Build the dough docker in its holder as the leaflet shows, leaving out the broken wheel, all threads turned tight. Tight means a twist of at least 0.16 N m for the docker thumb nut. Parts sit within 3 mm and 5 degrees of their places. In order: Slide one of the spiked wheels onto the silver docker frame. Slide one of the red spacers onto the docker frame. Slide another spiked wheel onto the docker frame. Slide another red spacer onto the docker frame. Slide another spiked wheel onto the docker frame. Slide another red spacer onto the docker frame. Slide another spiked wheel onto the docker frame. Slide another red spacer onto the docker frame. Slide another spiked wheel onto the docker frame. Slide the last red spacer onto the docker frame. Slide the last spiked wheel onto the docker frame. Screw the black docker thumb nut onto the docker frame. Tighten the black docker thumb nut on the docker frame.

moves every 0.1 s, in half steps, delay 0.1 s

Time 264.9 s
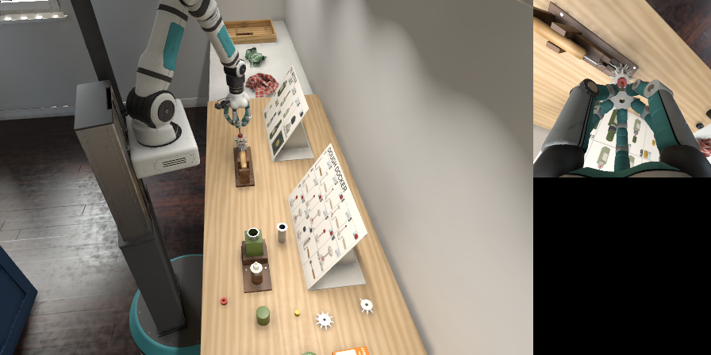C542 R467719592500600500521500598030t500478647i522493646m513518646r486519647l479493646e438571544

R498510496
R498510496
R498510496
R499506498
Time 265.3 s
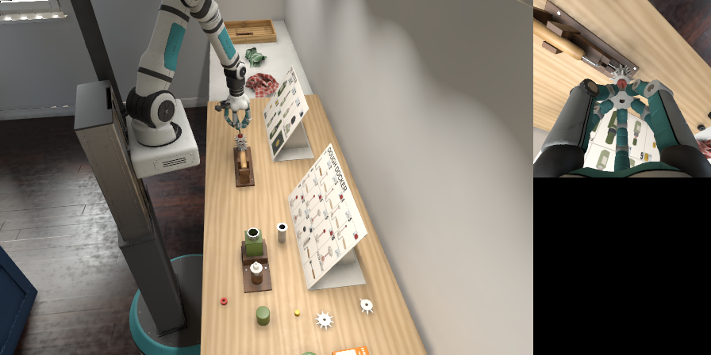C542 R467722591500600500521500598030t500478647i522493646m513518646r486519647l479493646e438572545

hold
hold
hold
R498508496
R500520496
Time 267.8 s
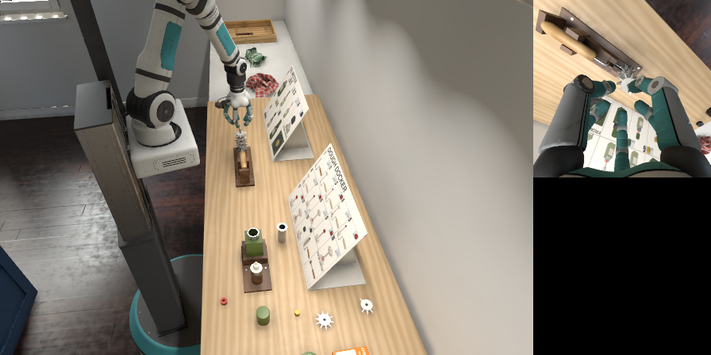C542 R469714585500600500521500598042t500471646i528491647m517524646r483523646l472491646e436567537

R533494392
R535498391
R535500391
R533500392
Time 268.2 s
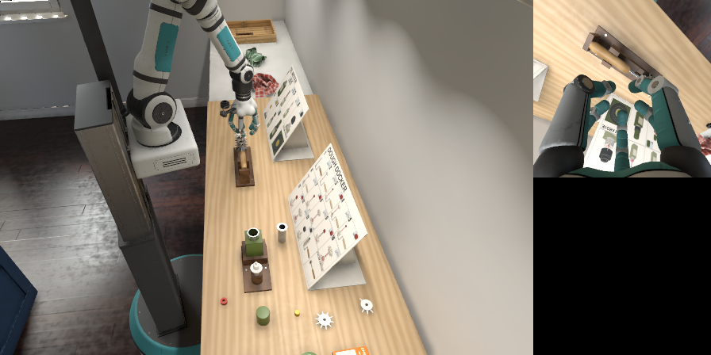C542 R476711563500600501521499598042t500471646i528491647m517524646r483523646l472491646e437562525

R533500392
R535498391
R535498391
R535500391
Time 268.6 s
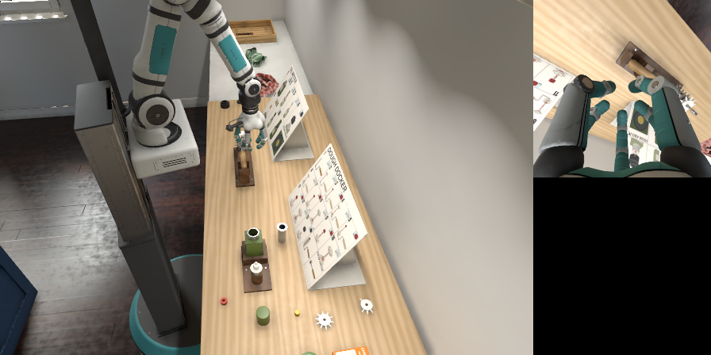C542 R484711540499600501521499598042t500471646i528491647m517524646r483523646l472491646e439561515

R534500389
R532500390
R527498388
R520498387
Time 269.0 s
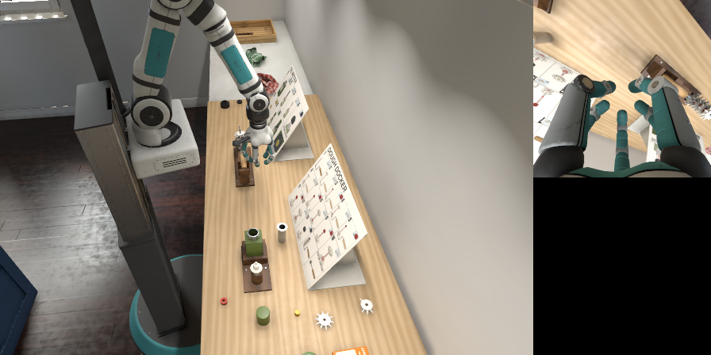C542 R491711517499600501521499598042t500471646i528491647m517524646r483523646l472491646e442561506

R508500386
R498500386
R485500388
R476500388
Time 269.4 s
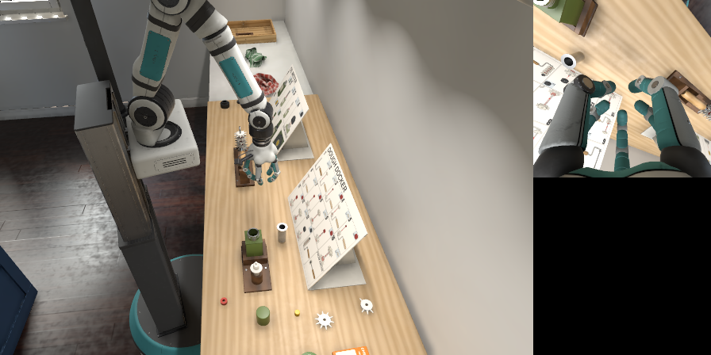C542 R493711492500600501521499598042t500471646i528491647m517524646r483523646l472491646e443561497

R468500389
R463500392
R459500393
R459498393
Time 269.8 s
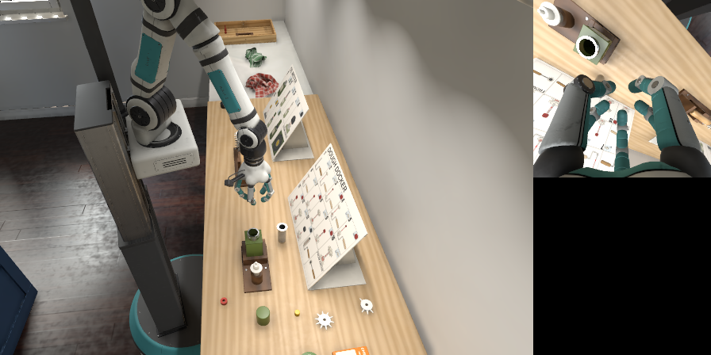C542 R487711469500600501521499598042t500471646i528491647m517524646r483523646l472491646e440561488

R461498393
R461500393
R462502394
R462504394
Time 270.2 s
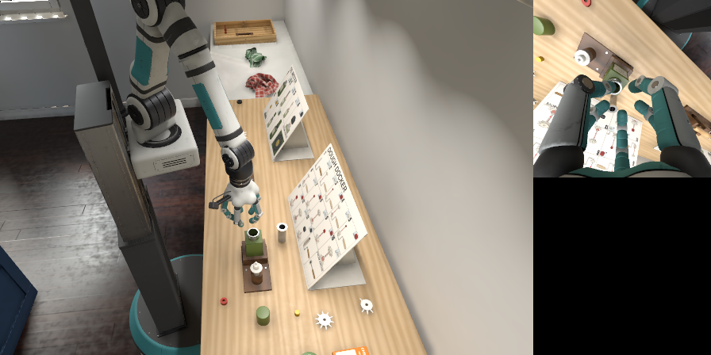C542 R478711446500600501521499598042t500471646i528491647m517524646r483523646l472491646e437562478

R462514394
R462526396
R466544403
R471562414
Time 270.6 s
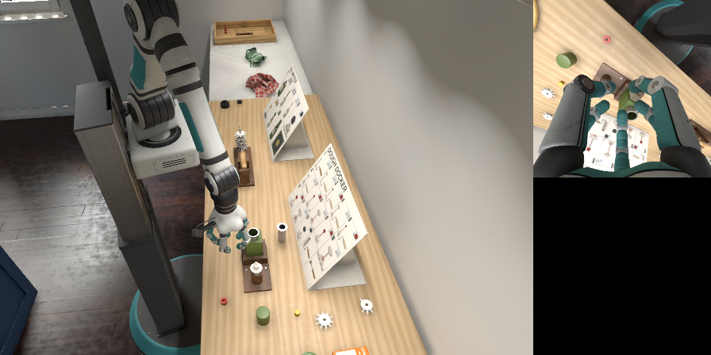C542 R470714423500600501521499598042t500471646i528491647m517524646r483523646l472491646e437566466

R476580430
R482594447
R488600466
R492598479
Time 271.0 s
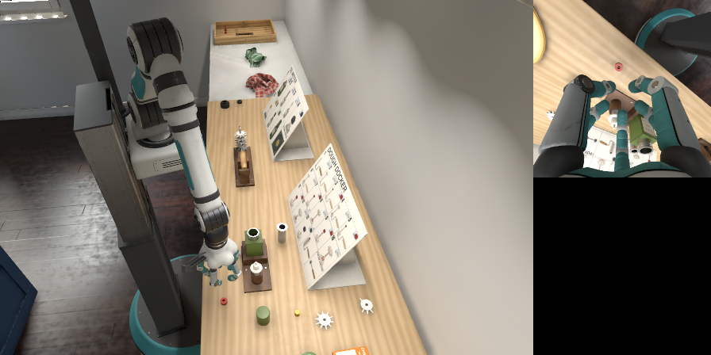C542 R465731407500600502521499598042t500471646i528491647m517524646r483523646l472491646e441578448

R496576491
R499550498
R501524502497500499500
hold
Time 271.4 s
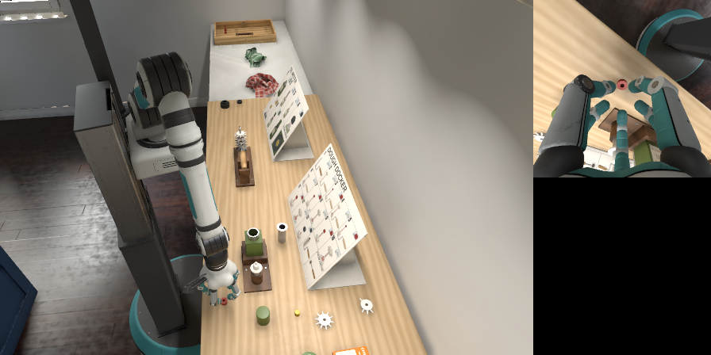C542 R463748404500600501521499598042t500471646i528491647m517524646r483523646l472491646e445591438

R499500503
hold
hold
hold
R500498504
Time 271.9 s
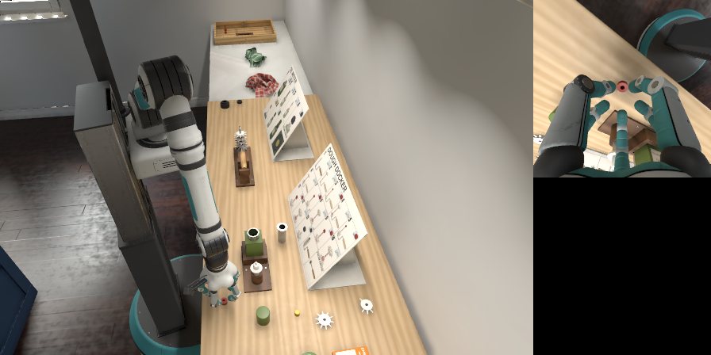C542 R464749404500600500521500598042t500471646i528491647m517524646r483523646l472491646e445591437

hold
R500500504
hold
hold
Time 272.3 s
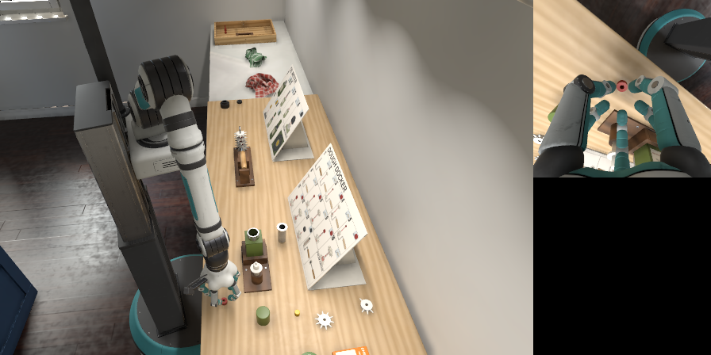C542 R464749405500600500521500598042t500471646i528491647m517524646r483523646l472491646e445591437

hold
R499510503t500503500i497501500m499498500r502498500l503501500
R498524501t500502499i497501499m499498499r502498499l503501499
R498536501t500505498i492503497m496493497r504494497l508502497
R498542501t500502500i498501500m499499500r501499500l502500500
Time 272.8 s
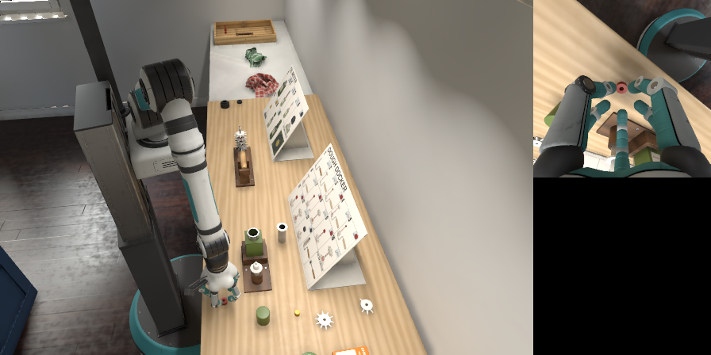C542 R464752405500600500521500598039t500473646i526492647m516523646r484522646l474492646e446594436

R499534503t500501500i498501500m499499500r501499500l502500500
R499522503t500504499i495502498m497496498r503496498l505502498
R501510502t500501501i499500501m500500501r500500501l500500501
R500504500t500503501i497501501m499498501r501498501l502501501
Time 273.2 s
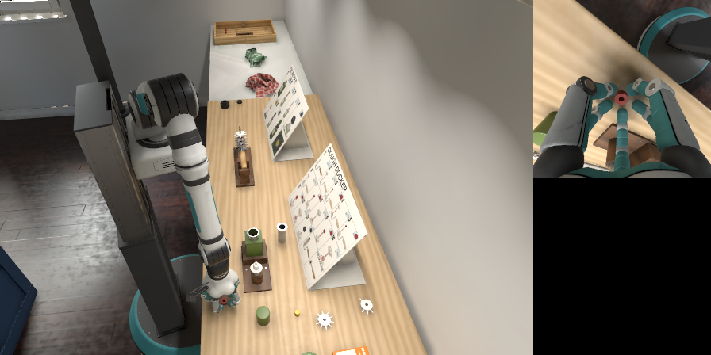C542 R463759405500600501521499598032t500476645i522493645m514519645r486519645l478493645e448600433

Rt500505501i495501502m497496502r502496502l504502502
R499500503i496501501m495493501r505493501l508503501
Rt500505500i495501500m498497500r502497500l504501500
Rt500504500i496501500m497496500r503496500l504501500
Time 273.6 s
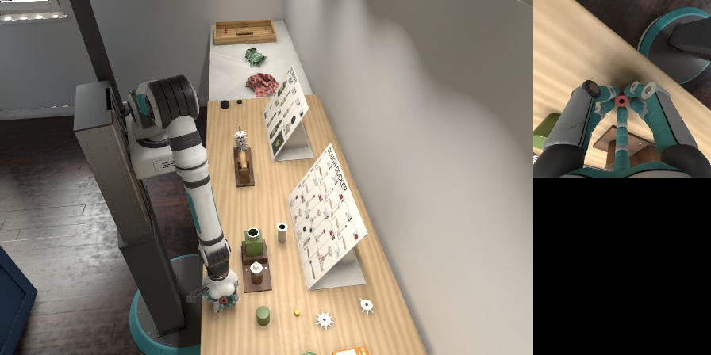C542 R463760405500600500521500598023t500481646i517494647m511516647r489516647l482494647e448600432

Rt500501499i496501498m498497498r502497498l503501498
Rt500504497i492503495m495493495r506492495l509503495
R501498502t500508495i487505492m492489492r508489492l514504492
R501482502r508489492l513505492
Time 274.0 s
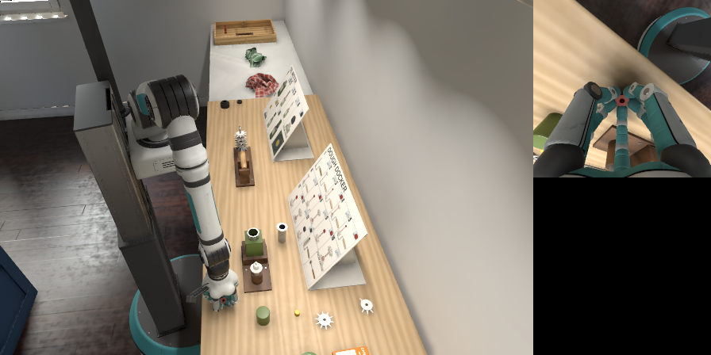C542 R463760405500600500521500598018t500483646i516494647m510513646r490514646l485495646e448600433

R499460503
R500430504r508490493
R502406510l512504493
R506394517
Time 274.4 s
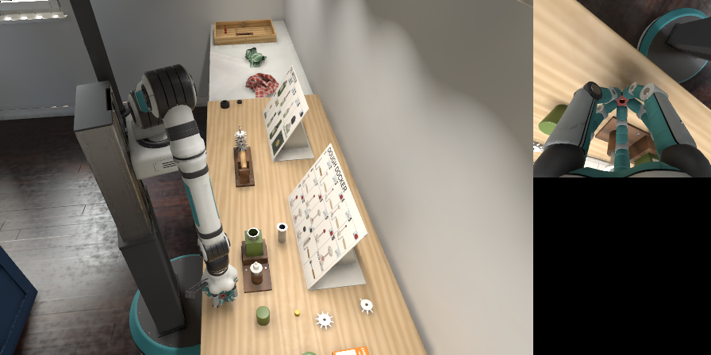C542 R464751405500600500521500598016t500484645i515494646m509513646r490513646l485495646e446593436

R507392525
R512396539
R518402553
R526416570
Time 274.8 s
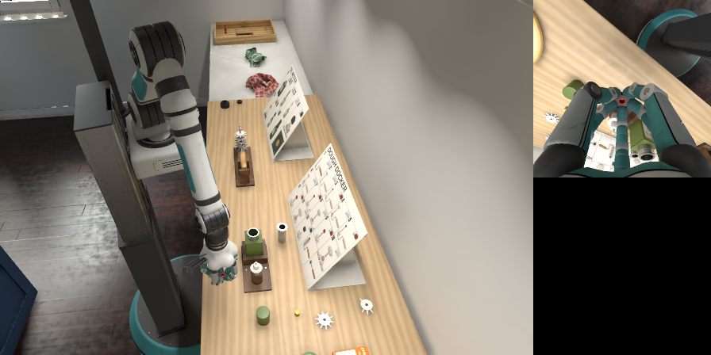C542 R466728410500600500521500598016t500484645i515494646m510513646r491513646l485495646e440576451

R530432583
R533452595
R536468600
R538484604
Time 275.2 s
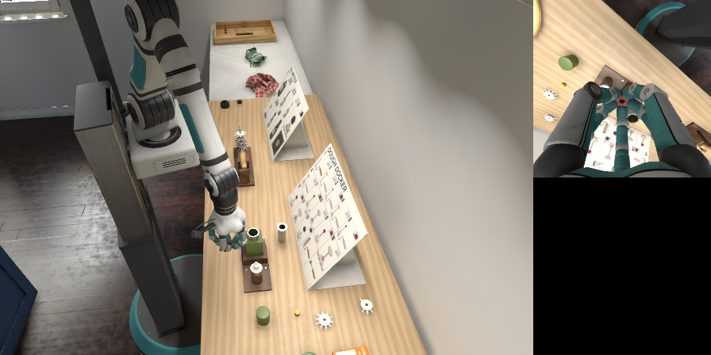C542 R472713427500600499521501598016t500484645i515494646m510513646r491513646l485495646e437565469

R538496606i487506493l513503493
R541500607
R541500607
R539500607
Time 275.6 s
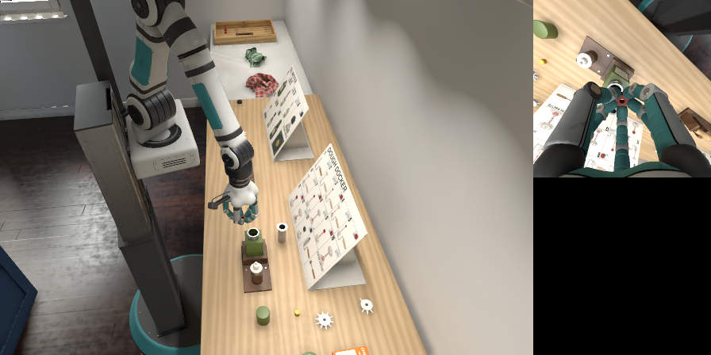C542 R480711450499600499521501598016t500484645i515494646m509513646r491513646l485495646e438561481

R539502607
R538502606
R537500607
R531500609
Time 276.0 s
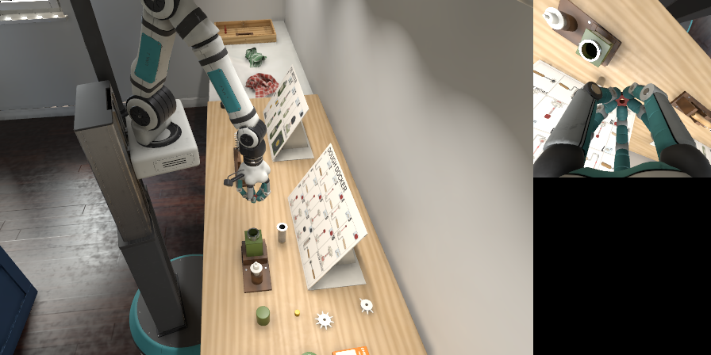C542 R489711473500600499521501598016t500484645i515494646m509513646r491513646l485495646e441561490

R523500611
R511502612
R500502613
R489502613
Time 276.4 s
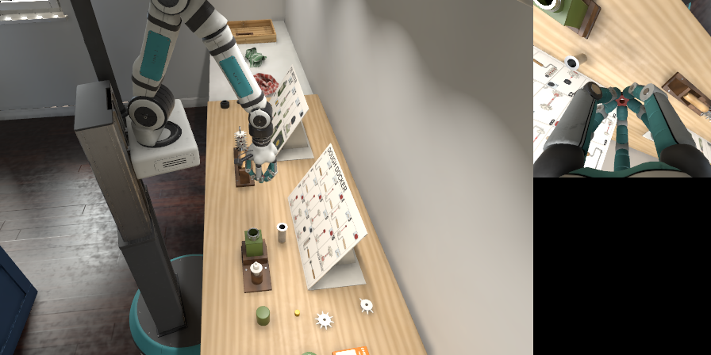C542 R494711497500600499521501598016t500484645i515494646m509513646r491513646l485495646e443561499

R481500610
R471500608
R467502608
R464502607
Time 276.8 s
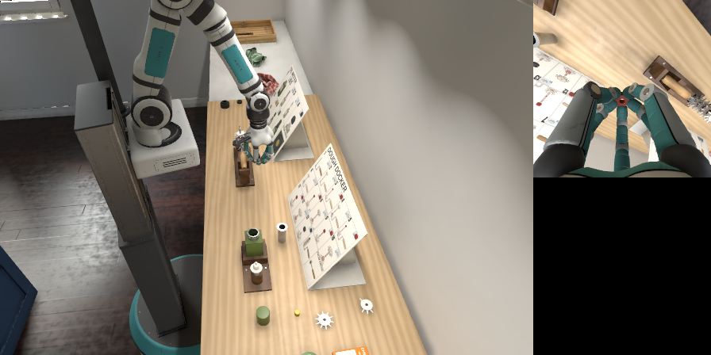C542 R490712522500600499521501598016t500484645i515494646m509513646r491513646l485495646e441561509

R466502606
R466502606
R464502607
R464500607
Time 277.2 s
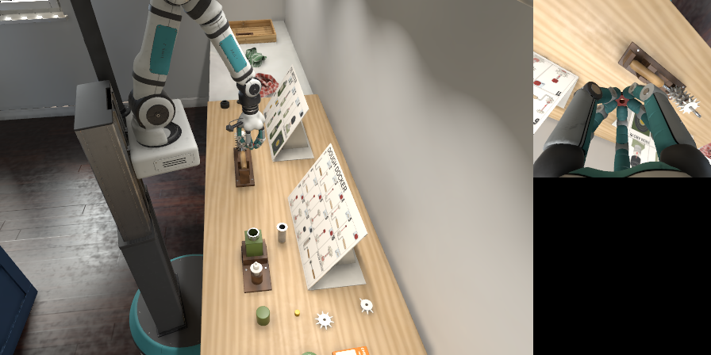C542 R482712545500600499521501598016t500484645i515494646m509513646r491513646l485495646e439561518

R464500607i487507492m493491494r507490494l512503493
R466502606
R466502606
R466502602
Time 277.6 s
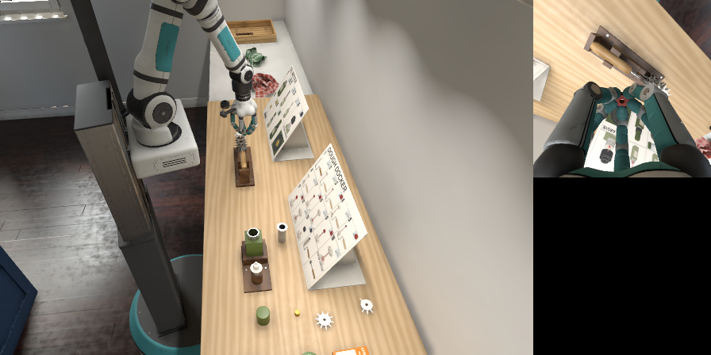C542 R475712569501600499521501598016t500484645i515495646m509513646r490513646l485495646e437564529

R467502595
R475500574
R484500550
R492500521
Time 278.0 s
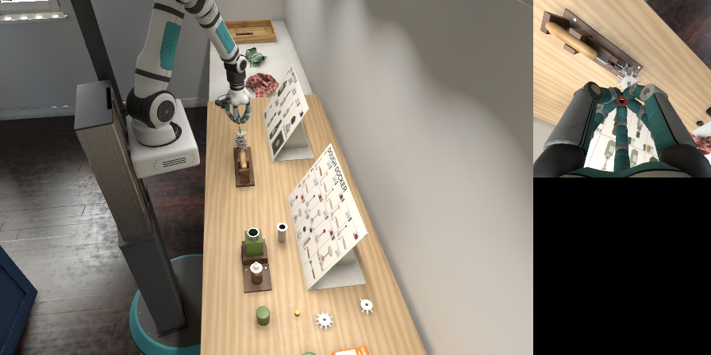C542 R468713589501600499521501598016t500484645i515495646m509513646r490513646l485495646e435567539

R498498505
hold
hold
hold
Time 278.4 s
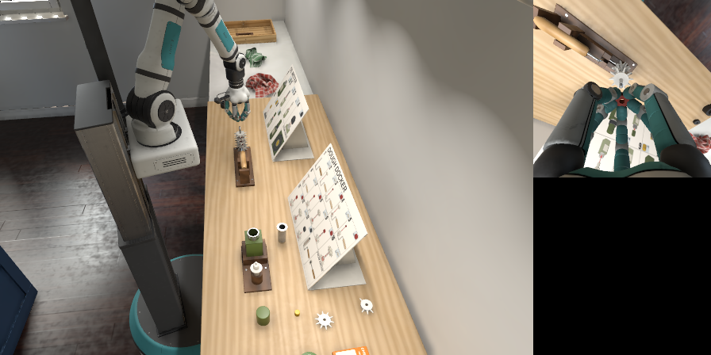C542 R467713592500600500521500598016t500484645i515495646m509513646r490513646l485495646e435568540

hold
R497498495
R498498492
Ri487505492m494490494r509490493l512504493
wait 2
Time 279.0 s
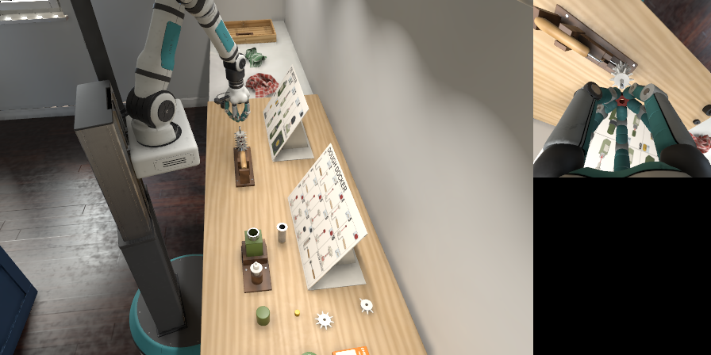C542 R467713592500600500521500598016t500484645i515495646m509513646r490513646l485495646e435568540

hold
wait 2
R499500498
R499504498
R499508498
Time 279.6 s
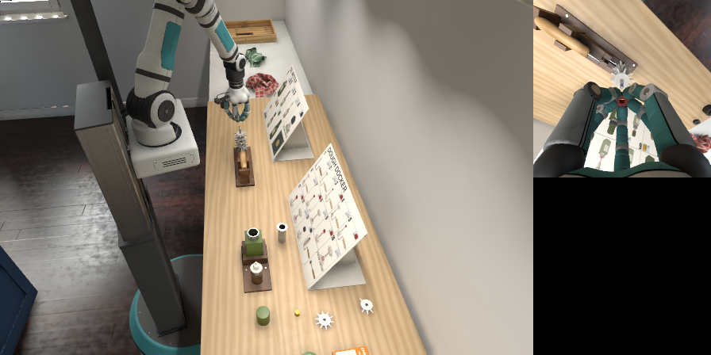C542 R467713592500600500521500598016t500484645i515495646m509513646r490513646l485495646e435568540

R498510496
R498508496
R501508497
R501508497
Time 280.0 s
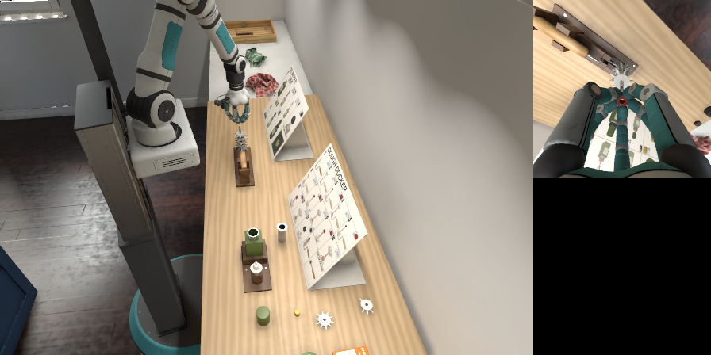C542 R467715592500600500521500598016t500484645i515495646m509513646r490513646l485495646e436569541

R499508498
R498508496
R498508496
R498508496
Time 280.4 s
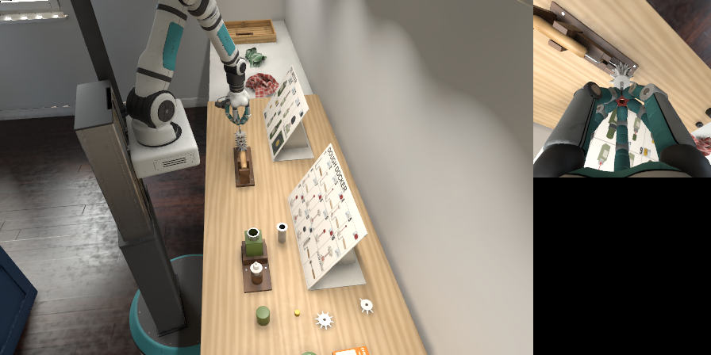C542 R467717592500600500521500598016t500484645i515495646m509513646r490513646l485495646e437570543

R499508498
R499508498
R498508496
R498508496
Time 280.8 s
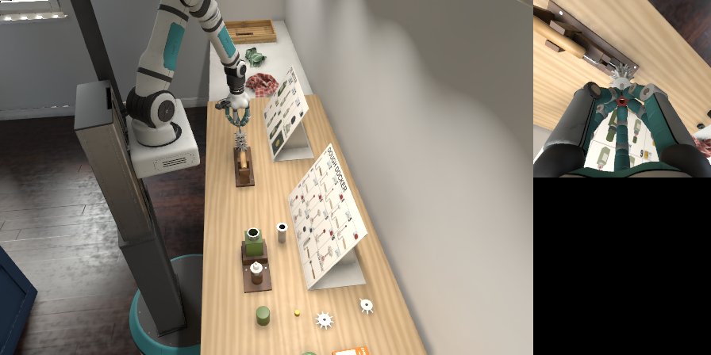C542 R467720592500600500521500598016t500484645i515495646m509513646r490513646l485495646e438571544

R498508496
R499508498
R499508498
R498506496
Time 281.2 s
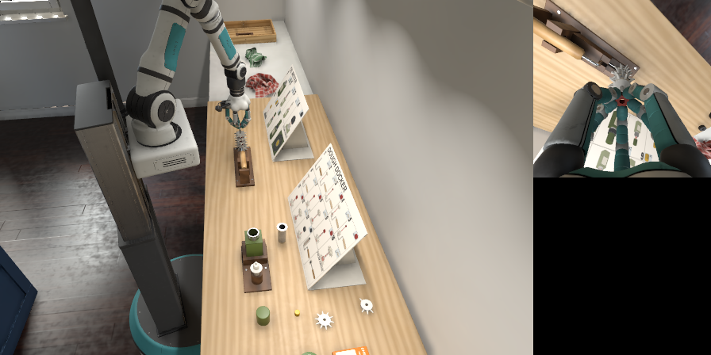C542 R467722592500600500521500598016t500484645i515495646m509513646r490513646l485495646e439573546

R498502496
hold
hold
R499512498
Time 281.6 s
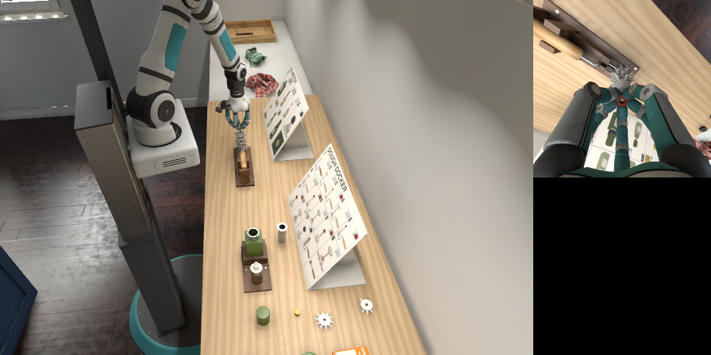C542 R467723592500600500521500598016t500484645i515495646m509513646r490513646l485495646e439573546

R499526498t500506497i490505494m495493496r506492495l509502495
R498530496t500502499i497502498m498498499r502497498l503501498
R498522496t500499500i501500500m501500500r500501500l499500500
R498512496
